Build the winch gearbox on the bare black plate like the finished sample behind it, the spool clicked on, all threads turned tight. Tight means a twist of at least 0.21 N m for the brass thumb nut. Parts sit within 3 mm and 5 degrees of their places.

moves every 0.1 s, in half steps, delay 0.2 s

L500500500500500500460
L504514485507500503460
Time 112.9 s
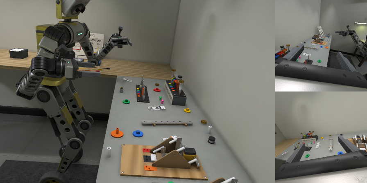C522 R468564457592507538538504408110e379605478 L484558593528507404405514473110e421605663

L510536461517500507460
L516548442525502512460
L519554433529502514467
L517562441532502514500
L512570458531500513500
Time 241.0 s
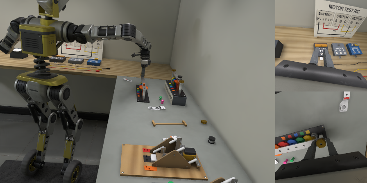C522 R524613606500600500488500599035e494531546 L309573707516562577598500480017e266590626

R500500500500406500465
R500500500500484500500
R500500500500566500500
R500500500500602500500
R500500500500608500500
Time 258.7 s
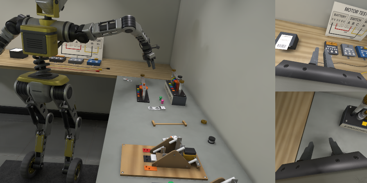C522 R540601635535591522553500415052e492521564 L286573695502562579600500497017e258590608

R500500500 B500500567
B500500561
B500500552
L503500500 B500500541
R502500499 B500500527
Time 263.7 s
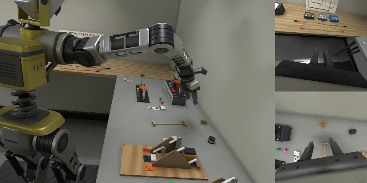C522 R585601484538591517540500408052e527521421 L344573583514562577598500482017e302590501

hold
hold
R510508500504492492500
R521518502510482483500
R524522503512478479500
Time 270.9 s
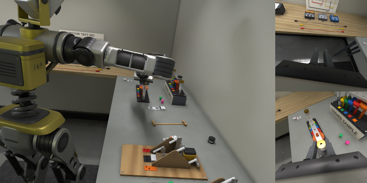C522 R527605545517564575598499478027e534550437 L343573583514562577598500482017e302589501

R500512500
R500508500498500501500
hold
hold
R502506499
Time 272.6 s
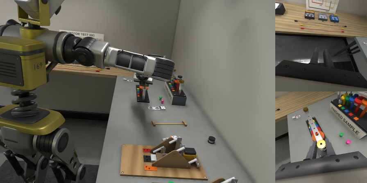C522 R527608546517564575598499478027e534551438 L343573583514562577598500482017e302589501

hold
R501502494
hold
hold
R502504496
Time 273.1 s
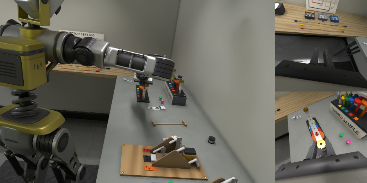C522 R527607546517564575598500479027e534551437 L343573583514562577598500482017e302589501

hold
R503504498
hold
R503504500
hold
R500502500
R497500500
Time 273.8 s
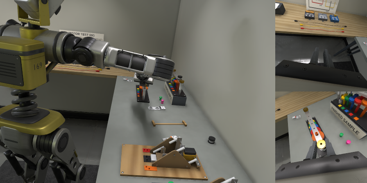C522 R527608546516564575598500479027e534551438 L343573583514562577598500482017e302589501

hold
R496498498
hold
R497498495
hold
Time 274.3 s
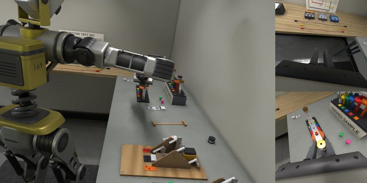C522 R527608546517564575598499478027e534552438 L343573583514562577598500482017e302589501

R497498492
R500498493
R501500492
hold
hold
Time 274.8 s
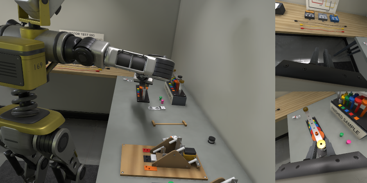C522 R527608546517564575598500479027e534551438 L343573583514562577598500482017e302589501

R501502494
R500502497
hold
R500502497
R500502497
hold
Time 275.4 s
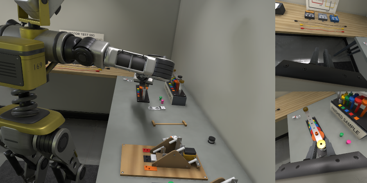C522 R527608546517564575598500479027e534551438 L343573583514562577598500482017e302589501

R500502497
R500508497
R500514497
R500512497
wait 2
R500502497500502500510
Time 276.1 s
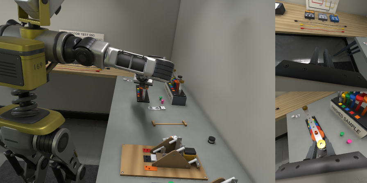C522 R527610546517564575598500479027e534553438 L343573583514562577598500482017e302589501

R500502497500502500508
R500500500500500500500
hold
R501500502494500502500
R502498503479500505500
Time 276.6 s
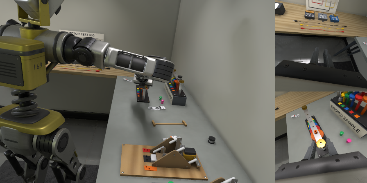C522 R527610545517564575598500478035e534553438 L343573583514562577598500482017e302589501

R502498503470500506500
R498500501469500507500
R497502500469500507500
R499502498469500507500
R499504498469500507500
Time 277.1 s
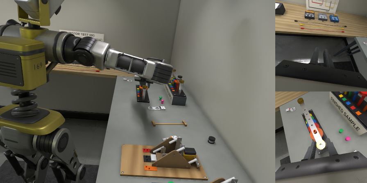C522 R527610546514578561598500478035e534557443 L343573583514562577598500482017e302589501

R499504498469500507500
R500504497469500507500
R499502496467500506500
R499502496467500506500
R500502497469500507500
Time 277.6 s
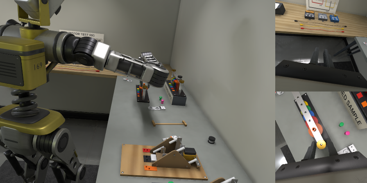C522 R527611546508593535598500478035e532564455 L343573583514562577598500482017e302589501

R500504497469500507500
R498504497467500506500
R498502497476500504500
R499500498490500502500
hold
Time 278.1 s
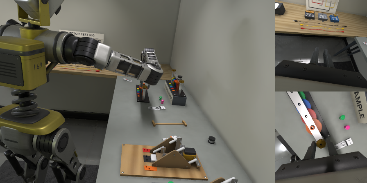C522 R527612545501600505598500479035e527566471 L343573583514562577598500482017e302589501

hold
hold
R503500500500456500500
R500500500500412500500
R500500500500398500500
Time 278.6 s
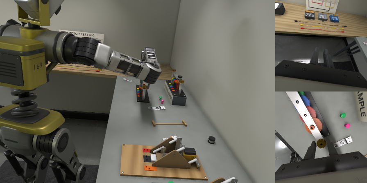C522 R527612544500600500599500483035e526566473 L343573583514562577598500482017e302589501

R500500500500396500500
R501500502502396499500
R500500500502396499500
R500498500500396500500
R500500500500396500500
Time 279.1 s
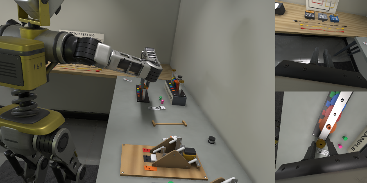C522 R527612544501600500570499572035e527564473 L343573583514562577598500482017e302589501

R500500500500396500500
R500500500500396500500
R500500500500396500500
R500500500500396500500
R500500500500396500500
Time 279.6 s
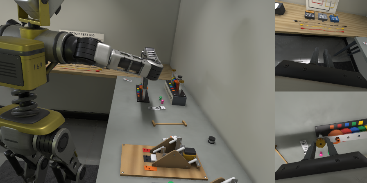C522 R527612544500600500478500598035e528562472 L343573583514562577598500482017e302589501

R500500500500396500500
R500500500500396500500
R500500500500410500465
R500500500500486500500
R500500500500566500500
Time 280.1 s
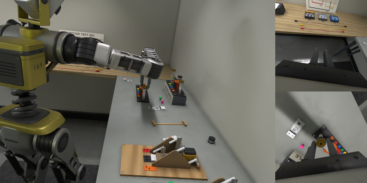C522 R527612544500600500407500536030e528560472 L343573583514562577598500482017e302589501

R500500500500602500500
R500500500500608500500
R498500501500608500500
R498500501500610500500
R498500501500610500500e495514503
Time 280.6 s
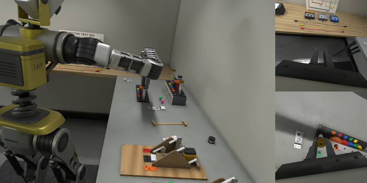C522 R527612544500600500450500586027e528561472 L343573583514562577598500482017e302589501

R498500501500608500500
R498500501500608500500
R500502503500610500500
R500502503501610502500
R500502503501608502500
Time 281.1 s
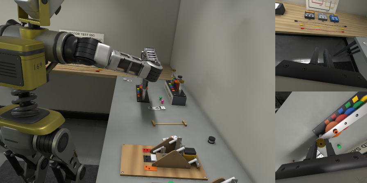C522 R527612544501600500549500587027e527564472 L343573583514562577598500482017e302589501

R500502503500608500500
R500502503500608500500
R501502504501610502500
R501502504501610502500
R501502504500610500500
